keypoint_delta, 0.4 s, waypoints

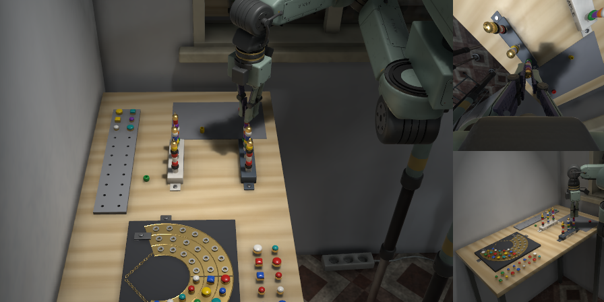R 63 807 1088, 0 100 0, -81 0 58, 11. Camera 1731, 1 65 76, 100 -2 0

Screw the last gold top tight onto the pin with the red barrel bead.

R499497499509500494491500506
